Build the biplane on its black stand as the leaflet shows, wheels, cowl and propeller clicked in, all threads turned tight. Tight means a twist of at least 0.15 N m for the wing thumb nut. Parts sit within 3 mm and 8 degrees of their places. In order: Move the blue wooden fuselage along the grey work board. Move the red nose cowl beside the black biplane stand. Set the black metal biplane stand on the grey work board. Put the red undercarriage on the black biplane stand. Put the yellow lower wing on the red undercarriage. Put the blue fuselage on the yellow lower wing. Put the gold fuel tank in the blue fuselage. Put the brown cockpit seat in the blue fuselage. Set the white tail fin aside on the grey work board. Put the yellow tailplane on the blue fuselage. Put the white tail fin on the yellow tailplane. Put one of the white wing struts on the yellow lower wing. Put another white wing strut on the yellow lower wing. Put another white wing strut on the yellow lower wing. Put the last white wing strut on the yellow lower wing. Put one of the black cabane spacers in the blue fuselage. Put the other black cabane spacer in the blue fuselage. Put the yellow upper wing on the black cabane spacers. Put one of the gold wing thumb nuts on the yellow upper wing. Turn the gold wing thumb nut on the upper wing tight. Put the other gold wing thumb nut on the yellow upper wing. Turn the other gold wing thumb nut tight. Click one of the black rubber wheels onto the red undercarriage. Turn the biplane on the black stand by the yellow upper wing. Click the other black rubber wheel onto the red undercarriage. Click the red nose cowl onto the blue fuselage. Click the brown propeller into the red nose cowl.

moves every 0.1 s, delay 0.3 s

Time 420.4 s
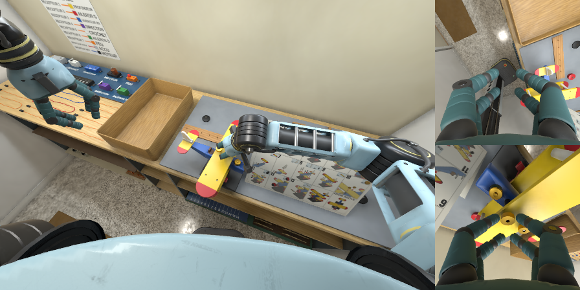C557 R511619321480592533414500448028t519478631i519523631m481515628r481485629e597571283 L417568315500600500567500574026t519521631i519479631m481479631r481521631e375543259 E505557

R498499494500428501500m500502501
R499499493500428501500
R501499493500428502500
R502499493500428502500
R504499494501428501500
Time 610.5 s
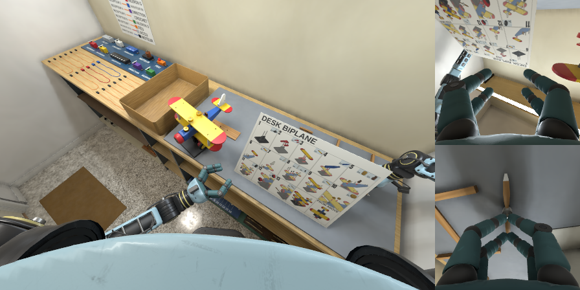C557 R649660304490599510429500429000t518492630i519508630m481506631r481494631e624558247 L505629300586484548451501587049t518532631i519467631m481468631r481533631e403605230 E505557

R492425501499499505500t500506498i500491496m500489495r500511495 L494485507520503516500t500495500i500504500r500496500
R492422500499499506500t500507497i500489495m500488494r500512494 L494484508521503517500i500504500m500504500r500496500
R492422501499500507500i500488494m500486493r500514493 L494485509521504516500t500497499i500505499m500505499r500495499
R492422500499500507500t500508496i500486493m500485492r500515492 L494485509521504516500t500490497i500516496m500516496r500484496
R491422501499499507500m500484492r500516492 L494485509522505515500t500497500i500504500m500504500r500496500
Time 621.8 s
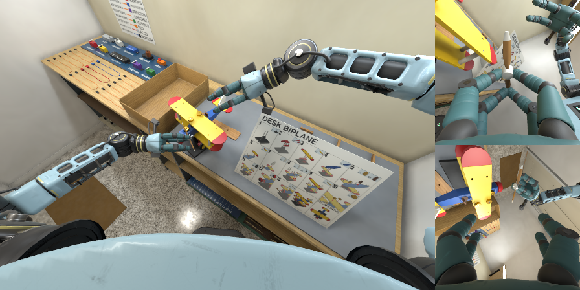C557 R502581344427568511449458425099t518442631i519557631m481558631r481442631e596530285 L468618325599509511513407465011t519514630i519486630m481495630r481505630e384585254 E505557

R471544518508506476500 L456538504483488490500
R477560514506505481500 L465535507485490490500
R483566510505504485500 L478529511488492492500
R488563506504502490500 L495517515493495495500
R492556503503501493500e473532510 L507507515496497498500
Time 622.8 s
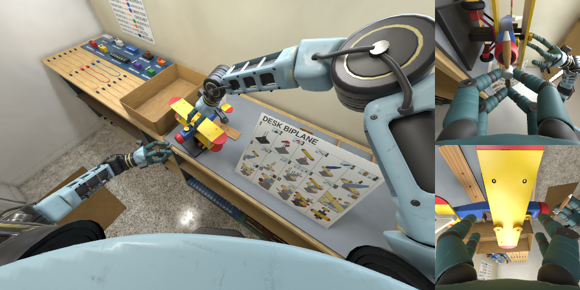C557 R485617356471591529429500430099t518442631i519558631m481558631r481442631e553531296 L448640333594499533499400499011t519513629i519486630m481495630r481505630e392595253 E505557

hold
hold
hold
hold
L502499498
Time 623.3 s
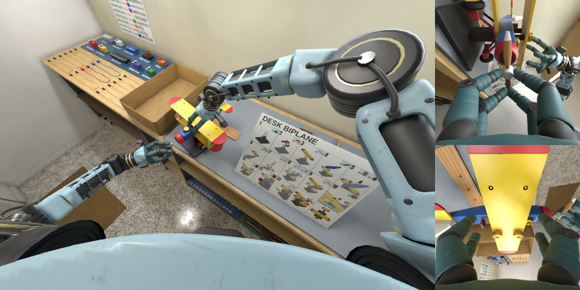C557 R485619356472591529428500430099t518442631i519558631m481558631r481442631e553533297 L448640334594499533499400499012t519514630i519486630m481495630r481505630e392595253 E505557

R502499498
hold
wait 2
R502506497t500507500i500493500m500494500r500506500e502508502 L505500501500499501500
R503512495t500513500i500487500m500488500r500512500e504512503 L508501503500498502500
R503512496t500513500m500488500r500512500 L510501505
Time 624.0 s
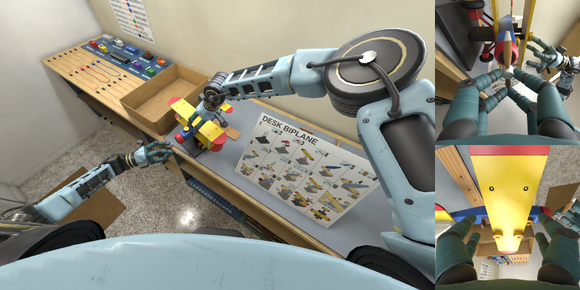C557 R486619356472591529429500430099t518442631i519558631m481558631r481442631e554533297 L448640333594499533499400499012t519514630i519486630m481495630r481505630e392595253 E505557

Rt500512500i500488500m500488500r500512500 L509500505
Rt500506500i500495500m500490500r500510500 L506499504500499501500
Rt500504500i500499500m500495500r500505500
Rt500501500i500498500m500499500r500501500
Rt500513499i500480499m500484498r500516498
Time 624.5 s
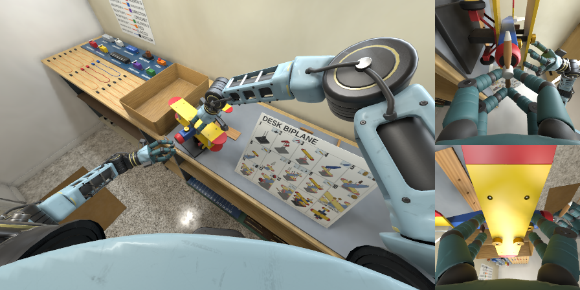C557 R486623355472591529429500430071t518458631i519545631m481543631r481457631e555535297 L451640336594501535501400499012t519514630i519486630m481495630r481505630e393596254 E505557

Rt500524497i500463494m500467493r500533493
Rt500530494i500455489m500460488r500539488
R501499498t500523496i500464493m500480495r500519495
Rt500516498i500475497m500505502r500495502
Rt500511500i500481499m500520507r500480507
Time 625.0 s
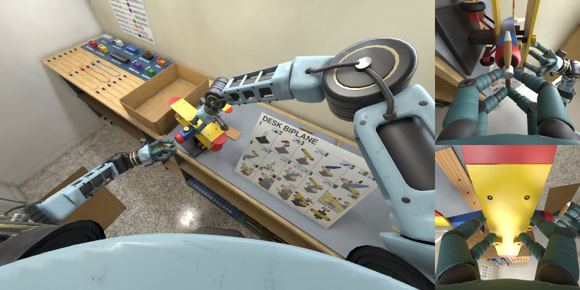C557 R486623355472591529429500430067t518460631i519543631m481514627r481486627e555535297 L451640336594501535502400499012t519514630i519486630m481495630r481505630e393596253 E505557

Rt500508500i500486500m500522506r500479506
Rt500506500i500490500m500518503r500483503
Rt500504500i500494500m500514501r500486501
R501502498i500495500m500510501r500490501 L504499501
R501505498t500503500i500496500m500507500r500492500 L506499504
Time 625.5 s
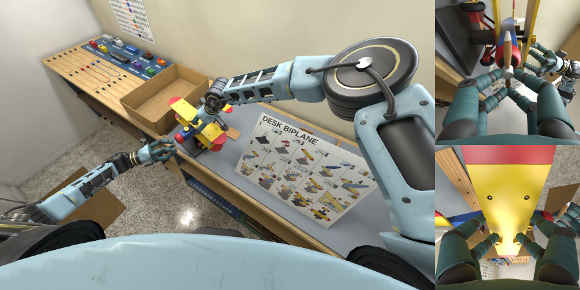C557 R486623355472591529429500430069t518459631i519544631m481528631r481472631e555535297 L451640336594501535501400499012t519514630i519486630m481495630r481505630e393596253 E505557

R501506499i500495500r500496500 L508499506500500499500
R501507499t500507500i500490500m500497500r500503500 L509499506
Rt500512499i500483499m500488499r500512499 L509499506
Rt500518498i500474497m500480497r500520497 L508499506
Rt500516499i500476498m500486498r500514498 L507499505t500485494i501523488m500522487r500478487
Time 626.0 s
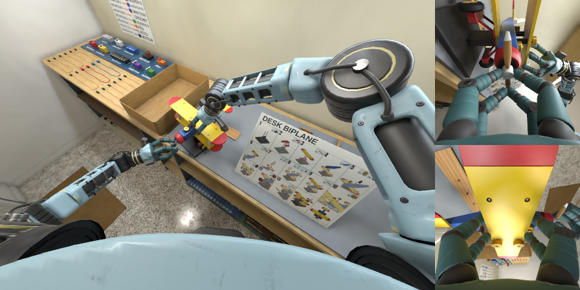C557 R486624355472591529429500430070t518458631i519544631m481538631r481462631e554536298 L454640338594500535501400499012t519514630i519486630m481495630r481505630e395597255 E505557

Rt500512499i500484499m500493499r500506499 Lt500483492i501527485m500525484r500475484
Rt500509500i500489500m500498500r500502500 Lt500480490i501530482m500529480r500471480
Rt500507500i500492500m500501500r500499500 Lt500478489i501534479m500532477r500468477
R501502499t500506500i500494500m500504500r500497500 Lt500475487i501536476m500534473r500466473
L507498504t501474485i500537474m500536471r500464470
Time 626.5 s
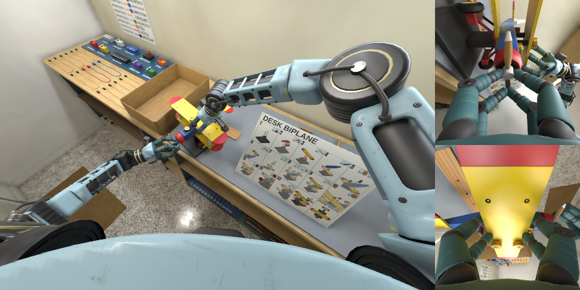C557 R487624356472591529428500430069t518458631i519543631m481534631r481466631e555537299 L455640340593500536501400499011t518514630i519487630m481495630r481505630e396598257 E505557

Rm500503500r500499500 L510498505
Rt500510500i500490500m500498500r500503500 L513498506m500535471r500464471
Rt500513500i500487500m500494500r500506500 L513498507
Ri500486499m500493499r500508499 L513498507
Ri500488499m500495500
Rt500513499m500498500r500507499
hold
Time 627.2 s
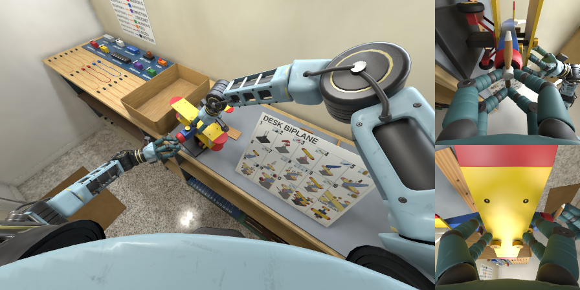C557 R487624357472591529428501430069t518457631i519542631m481533631r481464631e556537299 L456640340593501536501400499010t518514629i519487629m481495630r481505630e397598257 E505557

Rt500512499i500490499m500499500r500506499 L511498505t500480491i500529483m500528480r500471480
Rt500511500i500490500m500500501r500505500 L506498502500501500500t500493498i500511496m500511495r500489495
Rt500510500i500492500m500501500r500503500 L502499499500500500500t500501500i500499500m500499500r500501500
Rt500509500i500492500m500502500r500502500 L501499498t500503500i500497500m500497500r500503500
Ri500492500m500502500r500499500 Lt500505500i500495500m500495499r500505499
Rt501506500r500498500 Lt500509501i500491501m500486500r500514500
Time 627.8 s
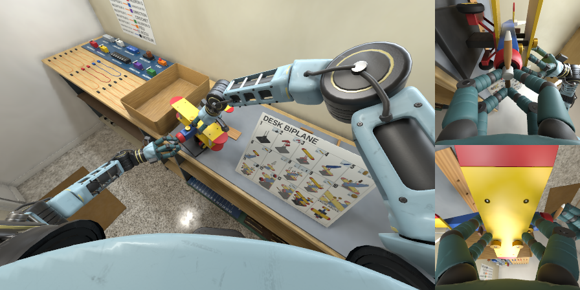C557 R487624356472591529428500430069t518457631i519543631m481534631r481465631e556537298 L455640340593501537501400499013t518515629i519486629m481494630r481506631e396598256 E505557

Ri500492500m500501500r500496500 Lt500512502i500488502
Rt500505500i500493500m500502500r500496500 Lt500512503i500488503m500489501r500511501
Rm500503500 Lt500502502i500497502
Rt500506500i500491500m500501500r500499500 Lt500496500i500502500
Rt500507500i500489500m500499500r500502500 Lt500494499i500504500
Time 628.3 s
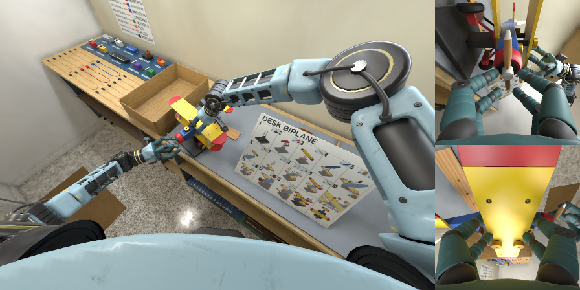C557 R486624356472591529429500430070t519458631i519544631m481535631r481465631e554537298 L455640339593501537501400499033t518526630i519477630m481482630r481518631e395597255 E505557

Rt500509500i500488500m500497500r500504500
Rt500508500m500498500 Lt500498500
Ri500489500r500502500
Rt500507500i500491500m500501501r500499501 L497499496
Rt500506500i500492500r500498501 L491499491e494494497
Rm500502500r500497500 L487499488e491493495
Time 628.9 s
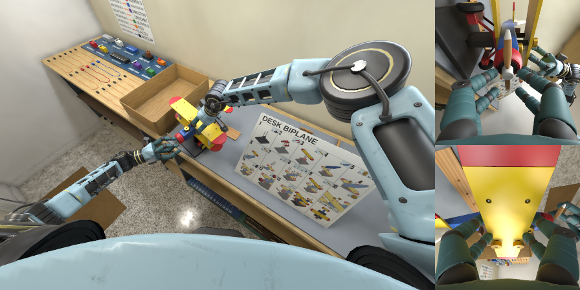C557 R486624356472591529428500430069t518458631i519544631m481535631r481466631e554536298 L454640339593501537501400499029t518523631i519477631m481478631r481522631e395597255 E505557

Rm500502500r500498500 L486499487
Rm500501500r500499500 L490499490
Rt500508500i500490500m500500501r500501500
Rm500499500
hold
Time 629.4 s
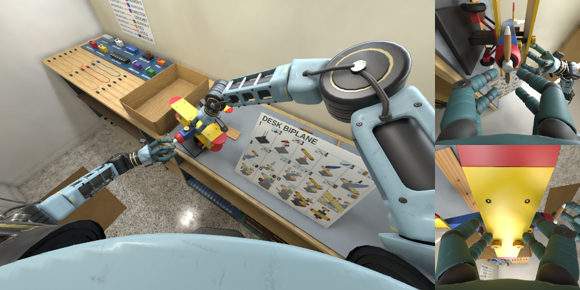C557 R486624356472591529428500430070t518458631i519544631m481535631r481465631e554536298 L450640335593501537501400499029t518522631i519477631m481478631r481522631e391595253 E505557

hold
Ri500491500m500501500r500499500 Lt500495500i500505500m500504500r500495500
Rt500507500
Lt500495500i500505500m500504500r500495500
Lt500495500i500505500m500504500r500495500
Rr500500501 Lt500495500i500505500m500504500r500495500
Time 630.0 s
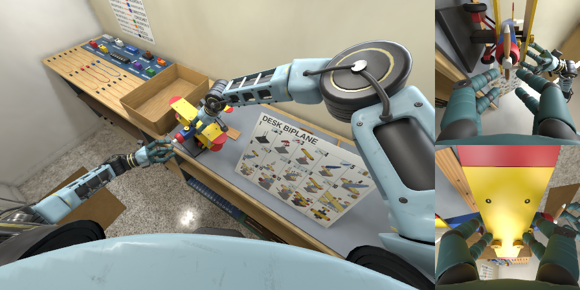C557 R486624356472591529428500430069t518458631i519543631m481535631r481465631e554536298 L449640335593501537501400499022t518519631i519480631m481480631r481519631e391595252 E505557

Lt500495500i500505500m500504500r500495500
Lt500495500i500505500m500504500r500495500
Lt500495500i500505500m500504500r500495500
Lt500495500i500505500m500504500r500495500
Lt500495500i500505500m500504500r500495500
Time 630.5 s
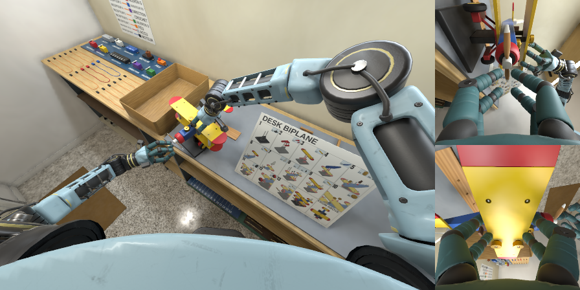C557 R486624356472591529428500430069t518458631i519543631m481535631r481465631e554536298 L449640335593501537501400499008t518511631i519487631m481486631r481512631e391595252 E505557

Lt500496500i500505500m500504500r500495500
Li500505500m500504500r500496500
Lm500504500
Lm500505500
Lt500495498i500507497m500505498r500494497
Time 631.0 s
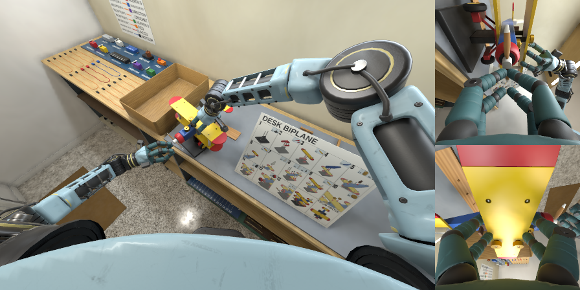C557 R486624356472591529428500430069t518458631i519543631m481535631r481465632e554536298 L449640335593501537501400499000t518506632i519493632m481491631r481506632e391595252 E505557

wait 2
Li500507497r500494498
Lt500495498m500505498r500494498
L503499502t500496498
L506499505i500506497m500504498
L508500507
L508500506r500495497
L506499504i500506497m500505498r500494497
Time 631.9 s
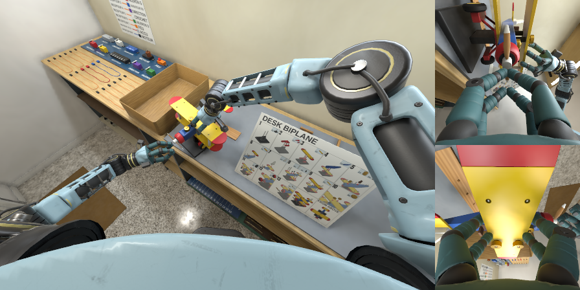C557 R486624356472591529428500430069t518458631i519543631m481535631r481465632e554536298 L450640335593501537501400499000t518506631i519493632m481492631r481505631e391595253 E505557

Lt500491496i500513493m500513494r500487493
Rt500509499i500490499m500499500r500503499 L505499503t500486493i500520489m500519490r500481489
Rt500512499i500488499m500497500r500505499 Li500521489m500519490r500481489
hold
Rt500507500i500492500m500498500r500503500 L504499502t501487494i500519490m500517491r500483490
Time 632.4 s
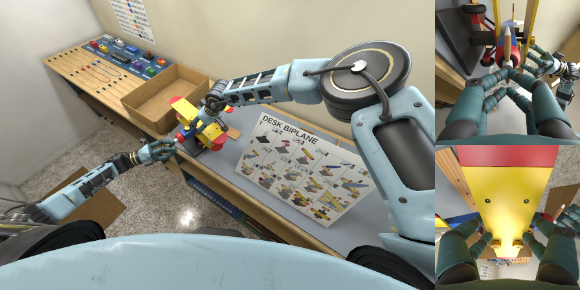C557 R487624356472591530428501430069t518457631i519543631m481534631r481465631e555537298 L451640337593501537501400499000t518505631i519495631m481493631r481504631e393596255 E505557

R500500498500499500500t500501500i500498500m500499500r500501500 L502499500t501496497i500508495m500508495r500493495
R500499498t500498500i500502500m500502500r500498500 L500499499t501510500i500492500m500493500r500509500
Rt500496500i500504500m500504500r500496500 L500499499t500517501i500483501m500485501r500518501
Rt500494500i500507500m500511500r500490500 Lt500516501r500517501
R501498498t500490500i500511500m500521499r500480499
Rt500495500i500507500m500522499r500480499 Li500495500
Ri500503500m500511500r500489499
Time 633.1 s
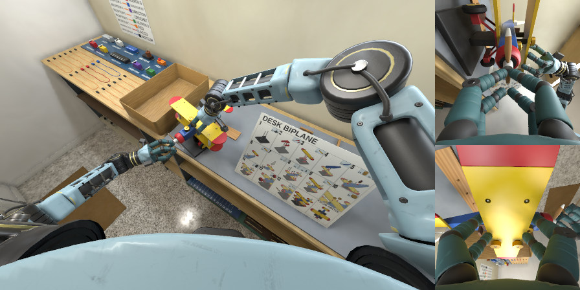C557 R486624355472591529429500430074t518455631i519545631m481535631r481464631e554536298 L451640337593501537501400499008t519513631i519489630m481488630r481510631e393596254 E505557

Rm500502500r500498500
Ri500499500m500497501r500503501
R501500499r500503500
Rr500502500
L502499500
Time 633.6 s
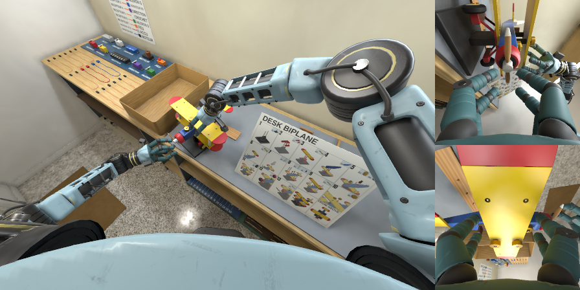C557 R486624355472591529429500430089t518448631i519553631m481554631r481445631e554536297 L451640336593501537501400499029t518523631i519478631m481478632r481522631e393595254 E505557

L505499504
L508499506
L507499505
hold
hold
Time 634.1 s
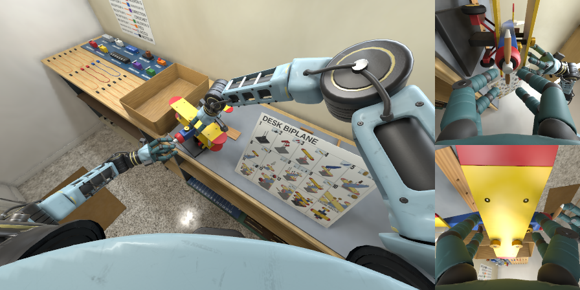C557 R486624355472591529429500430088t518448631i519552631m481552631r481448631e554536297 L451640337593501537501400499029t518523631i519478631m481478632r481522631e393596254 E505557

hold
Lt500498500i500503500m500504500r500497500
Lt500495500i500505500m500506500r500495500
Li500505500m500506500r500495500
Lt500495500i500505500m500506500r500495500
Lt500495500i500505500m500506500r500495500
Lt500495500i500505500m500506500r500495500
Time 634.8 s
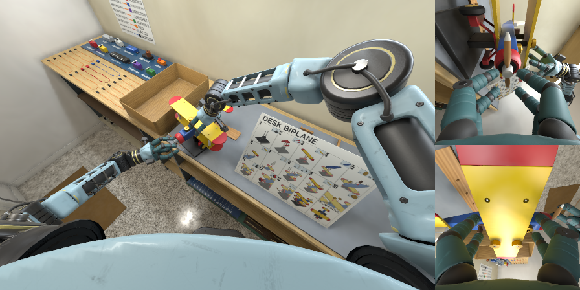C557 R486624355472591529429500430088t518448631i519552631m481552631r481448631e554536297 L453640338593501537501400499023t518520631i519481631m481482632r481519631e394596255 E505557

Lt500495500i500503500m500506500r500495500
Lt500501500i500500499m500506500r500495500
Li500500499m500506499r500495500
Lm500505499r500495500
Lr500495500
